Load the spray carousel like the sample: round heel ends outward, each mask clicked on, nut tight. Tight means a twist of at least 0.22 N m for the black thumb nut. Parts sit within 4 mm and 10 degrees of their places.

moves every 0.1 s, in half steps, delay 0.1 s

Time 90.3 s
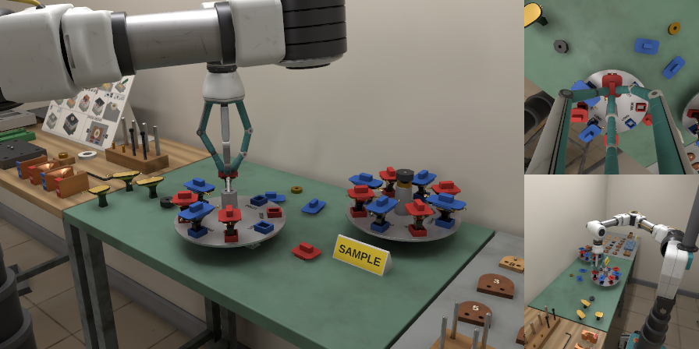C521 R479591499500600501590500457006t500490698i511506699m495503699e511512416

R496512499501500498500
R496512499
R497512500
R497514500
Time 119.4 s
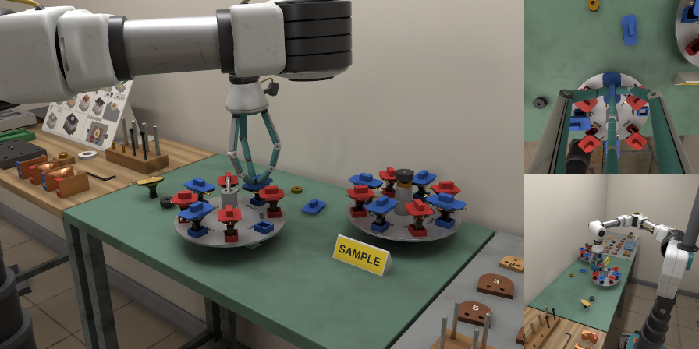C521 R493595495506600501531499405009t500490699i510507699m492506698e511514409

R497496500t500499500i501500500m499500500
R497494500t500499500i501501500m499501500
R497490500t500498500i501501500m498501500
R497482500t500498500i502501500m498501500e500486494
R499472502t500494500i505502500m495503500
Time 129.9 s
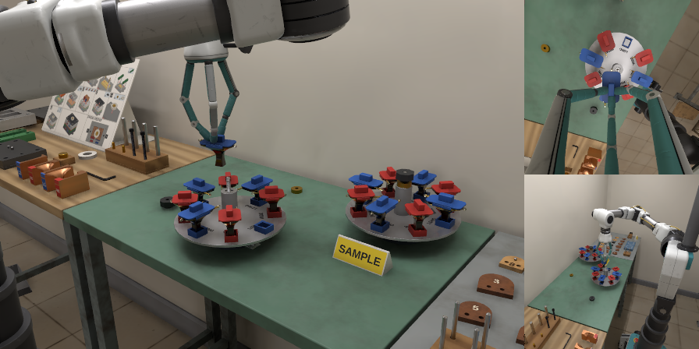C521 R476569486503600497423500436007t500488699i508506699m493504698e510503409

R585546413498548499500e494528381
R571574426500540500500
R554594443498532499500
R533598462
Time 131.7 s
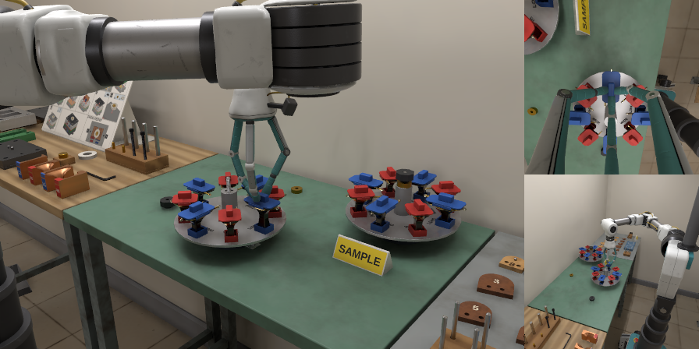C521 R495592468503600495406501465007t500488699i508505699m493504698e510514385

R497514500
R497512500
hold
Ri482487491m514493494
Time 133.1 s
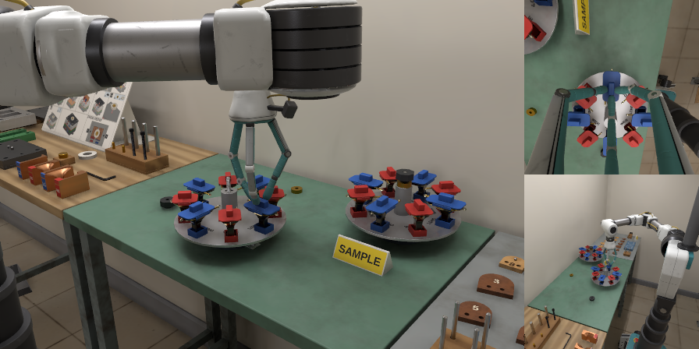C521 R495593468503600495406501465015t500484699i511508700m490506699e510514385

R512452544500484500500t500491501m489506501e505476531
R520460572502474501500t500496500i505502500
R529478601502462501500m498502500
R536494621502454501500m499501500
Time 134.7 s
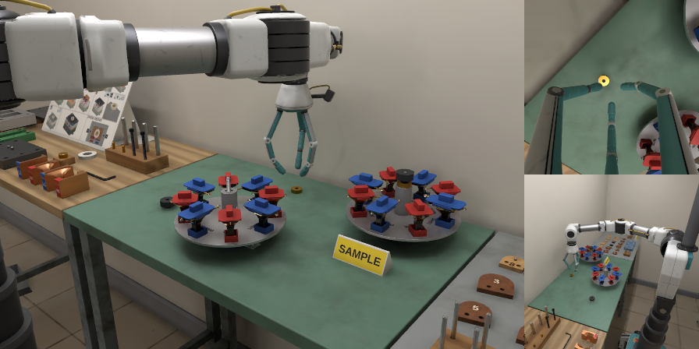C521 R516606534500600499465499406041t500473699i523514700m477514699e502522445

R504550517
hold
hold
hold
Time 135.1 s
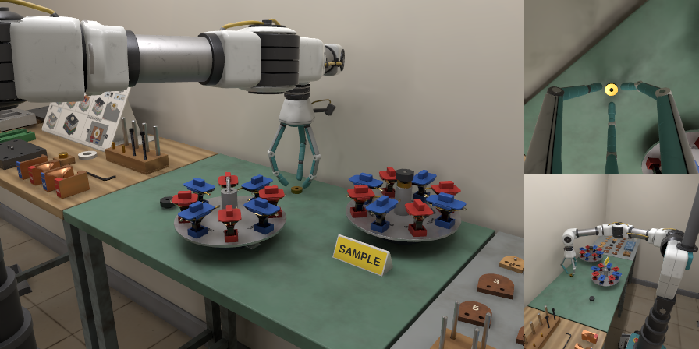C521 R517614537499600500470500405041t500473699i523514700m477514699e499528451

hold
hold
R497510500t500505500i495497500m504497500
R497520500
R497526500t500505500i495497500m504497500
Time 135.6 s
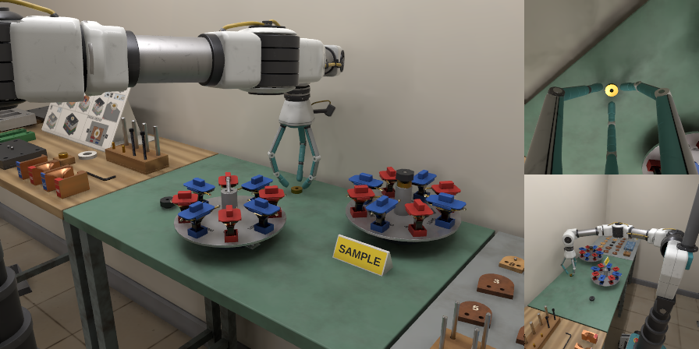C521 R518615538500600500470500405036t500476699i521512700m479512699e499528451

R497522500t500504500i495497500m504498500
R497514500t500504500i495497500m504498500
Rt500504500i495497500m504498500
Rt500505500i499500500m501500500
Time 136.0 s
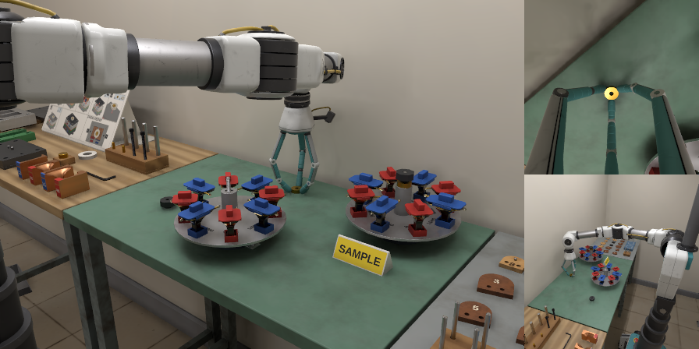C521 R518618538500600500470500405025t500481699i515509700m483509700e498530452

Rt500503499i495496498m505497498
Rt500506498i490494496m510494496
Rt500505498
Rm509496497
hold
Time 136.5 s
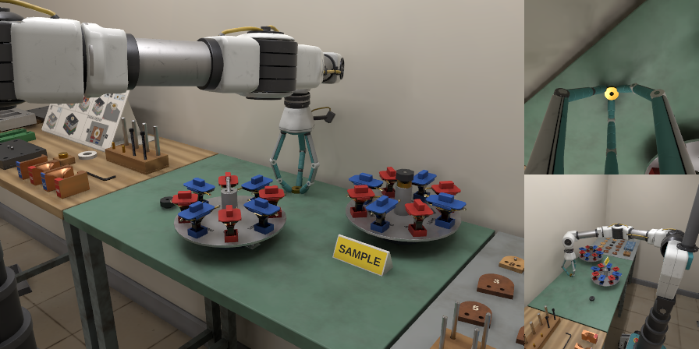C521 R518619538500600500470500405022t500482699i515509699m484508699e498530452

hold
R496496499
R494474495500498500500
R491448489500496500500
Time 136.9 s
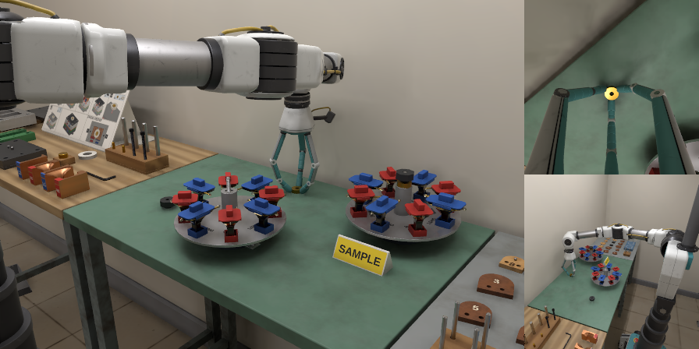C521 R518619538500600500470500405022t500482699i515509699m484509699e498530452

R478416471500484500500
R462400446500474500500e537440435
R446396422500460500500
R436406403500454500500
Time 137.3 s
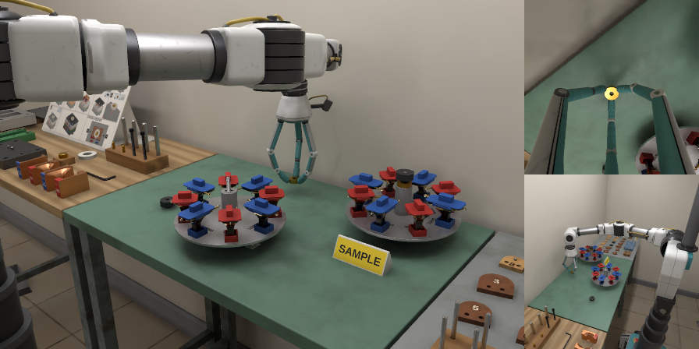C521 R515609534500600500476500403022t500482699i515509699m484509699e501525446

R429418395499448502500
R426428392499446502500
R425436391499446502500
R425442391499444502500
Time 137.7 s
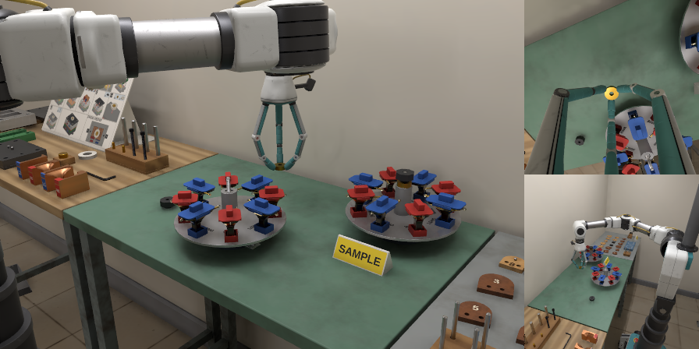C521 R506596519501600501502501400022t500482699i515509699m484509699e508516430

R426448389497444500500
R426450392497444500500
R426454392497446500500i491495497m509497497
R428458394497446503500
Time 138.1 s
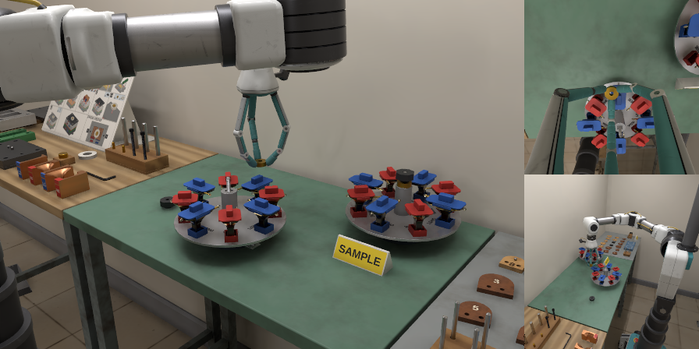C521 R495587502501600501531501405022t500482699i515509699m484509699e511512415

R431466399497450503500e501488419
R436478408499454502500
R451496431499466502500
R467510456499478502500
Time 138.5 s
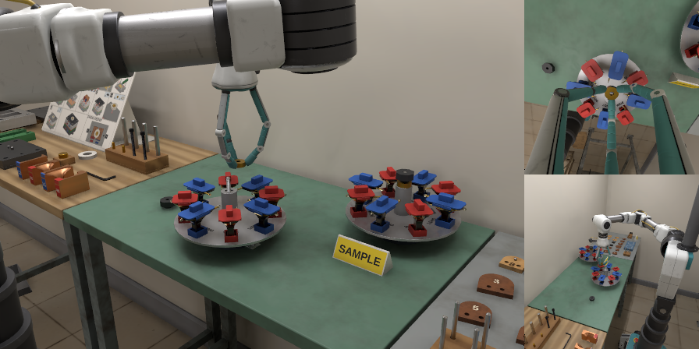C521 R484582486500600500556500417022t500482699i515509699m484509699e511510402

R483512477499488502500
hold
hold
hold
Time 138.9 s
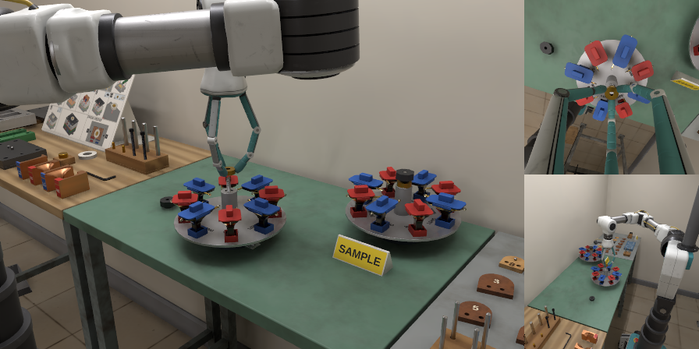C521 R481584481500600500564500423022t500482699i515509699m484509699e511511398

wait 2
R497500500
R497502503
R497506503
R499508502
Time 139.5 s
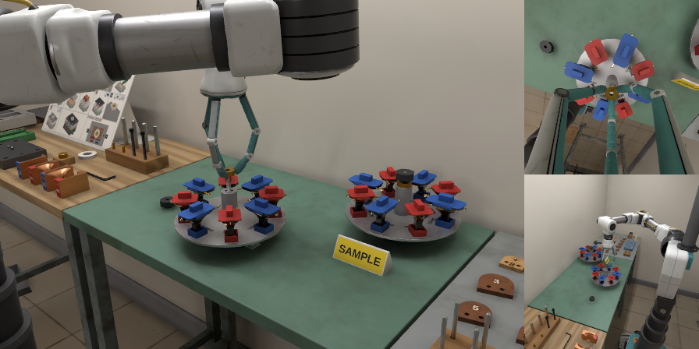C521 R481584481500600500564500423022t500482699i515509699m484509699e511511398

R497512500
R497512500
R497512500
R497512500500500497500
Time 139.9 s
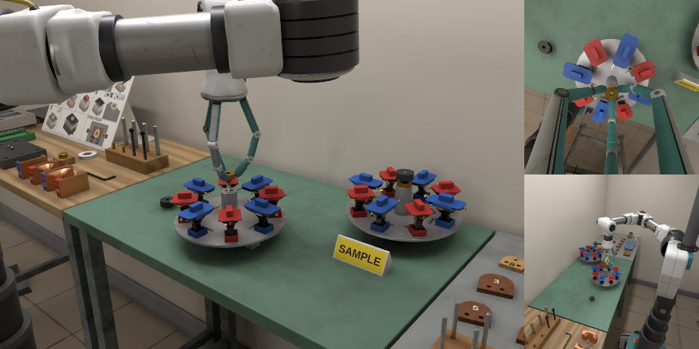C521 R481586481500600500564500423022t500482699i515509699m484509699e511512398

R497512500
R497514500
R497514500500500500500
R497514500
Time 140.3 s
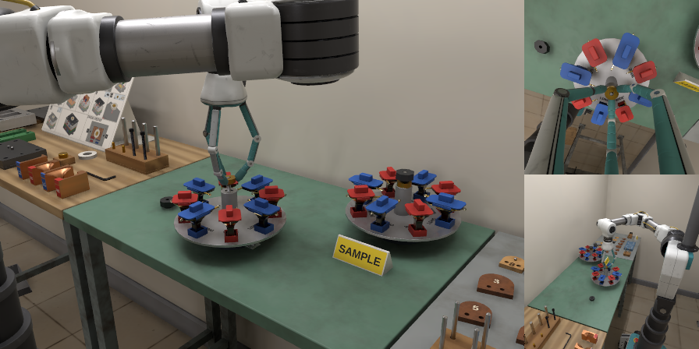C521 R481588481501600500564499423022t500482699i515509699m484509699e511513398

R497514500
R497514500
R497512500
R497512500t500506498i491496497m508497498
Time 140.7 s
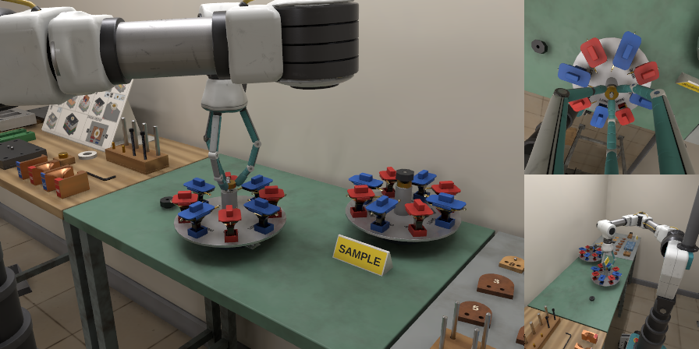C521 R481591481500600500564500423022t500482699i515509699m484509699e511514398

R497510500
hold
hold
hold
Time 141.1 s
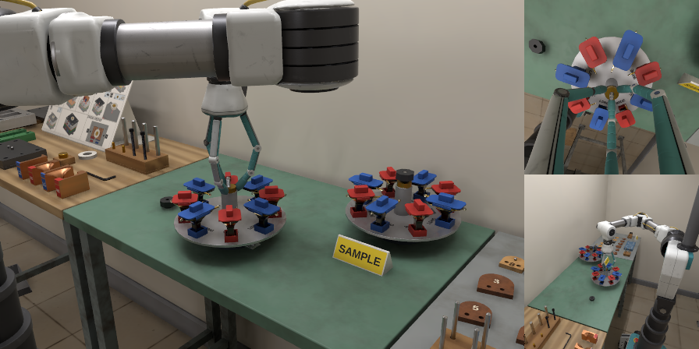C521 R481593481500600500564500423022t500483699i515509699m484509699e511515398

R497498500t500502499i495497499m505498499
R497496500t500499500i500499500m500499500
R497494500i501501500m499501500
R497490500t500499500i501501500m499501500
R497482500t500498500i502501500m498502500
R494474500t500497500i502501500m498501500
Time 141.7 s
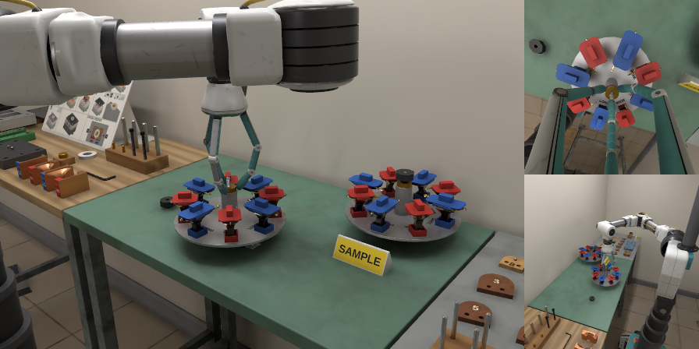C521 R481592481500600500564500423026t500481699i516510700m482510699e511515398

R487472510500494500500t500491500i508504500m493504500
R475476523500486500500t500489501i510506500m491505500
R458482540500472500500e500490552
R442488556500462500500i504502500m496502500e499488572
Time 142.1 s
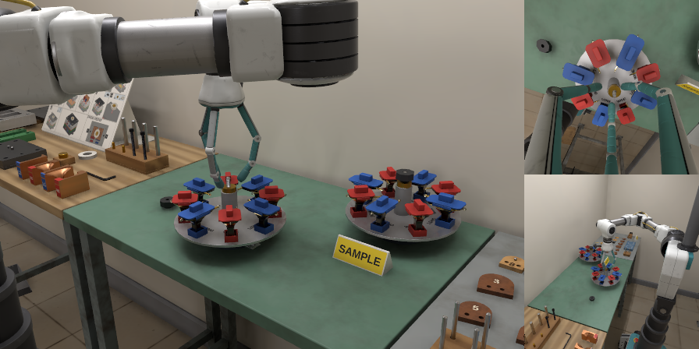C521 R479588483500600500567500426046t500470699i525515700m474515700e511514400

R430492566500454500500
R425494573500452500500t500499500i501500500
R423498574500450500500
R423500574500450500500
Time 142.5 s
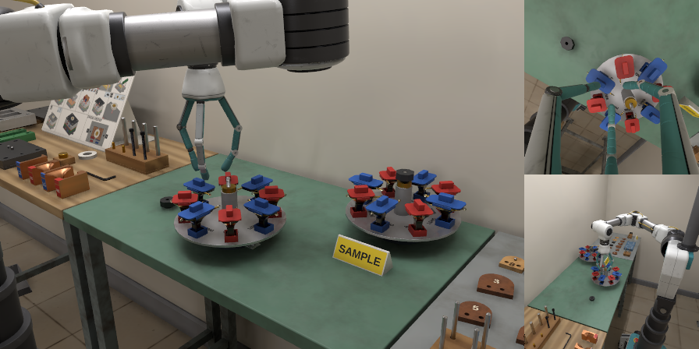C521 R469587493500600500582500443051t500468700i528516700m472516700e511512413

R423502574500450500500
R423506574502450501500
R423514574502450501500
R423524574502450501500
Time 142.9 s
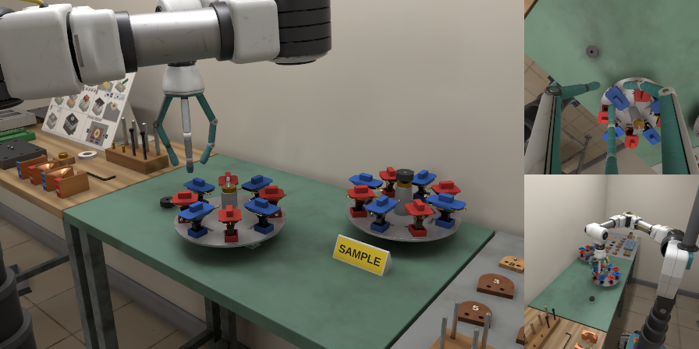C521 R458588504500600499595500468052t500468700i528516700m472516700e508512430

R425542573500450500500e465520594
R429562568500454500500
R439588556500460500500
R452604543503470500500
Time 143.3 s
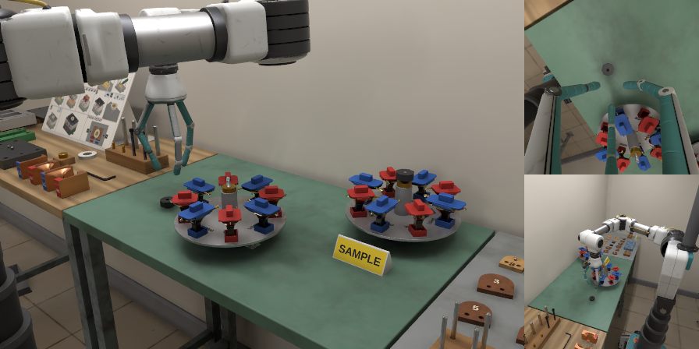C521 R447595515500600499600500493052t500468700i528516700m472516700e502515445

R471600528503480500500
R483584514
R490554505
hold
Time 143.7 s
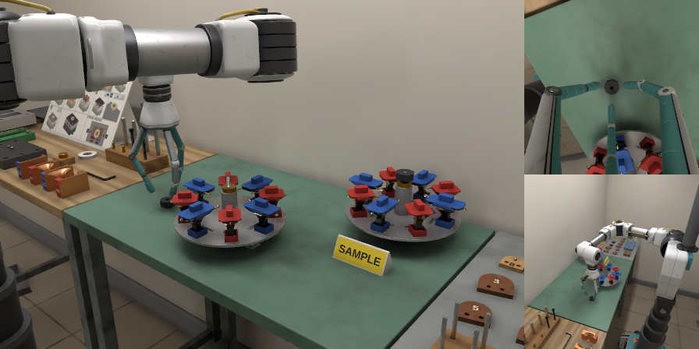C521 R442610520500600500600500504052t500468700i528516700m472516700e498524453

hold
hold
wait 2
R499510502t500506500i495497500m504498500
R499522502
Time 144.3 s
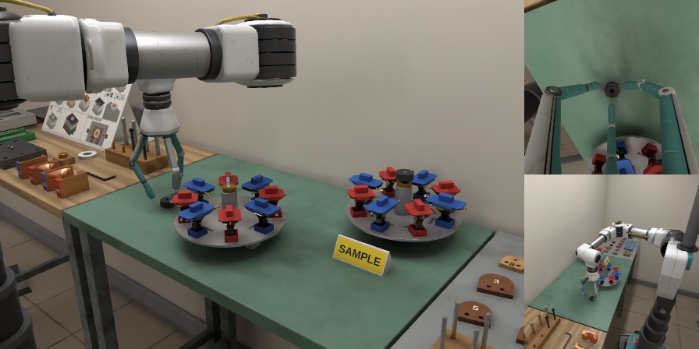C521 R442613520500600500600500504052t500468700i528516700m472516700e498526453

R499528502t500506500i495497500m504498500
R499524502t500506500i495497500m504498500
Rt500506500i495497500m504497500
R498508499t500506500i495497500m504497500
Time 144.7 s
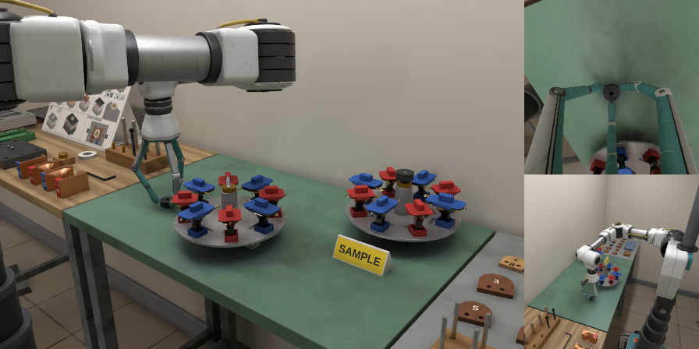C521 R442616520500600500600500504038t500476700i522513700m477513699e498528453

Rt500501500i495497500m504497500
Rt500504499i495497499m505498499
Rt500510496i488493495m511494496
Rt500516494i482489492m518490493
Ri481489492m518489493
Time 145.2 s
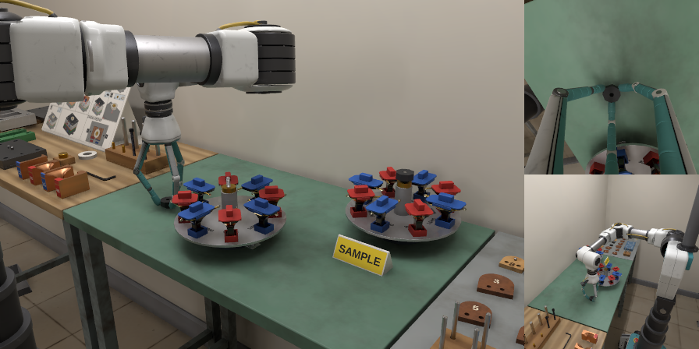C521 R442617520500600500600500504030t500480699i518511700m480512699e498528453

hold
R497498500t500515496i482488493
R497494500
R497476500
R500450497500498500500
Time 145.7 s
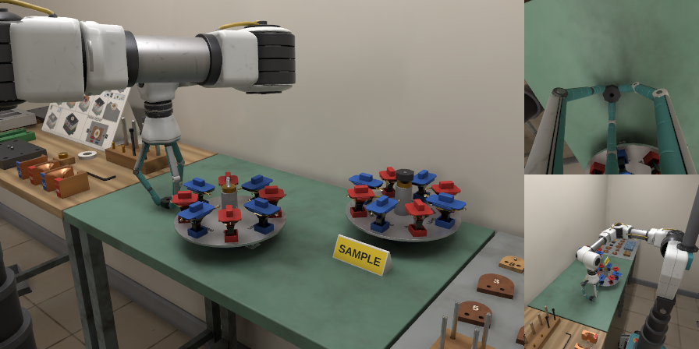C521 R442617520500600500600500504029t500480699i518511699m481512699e498528453

R509416489500494500500
R520392477500486500500
R537384460500476500500
R550388445500466500500
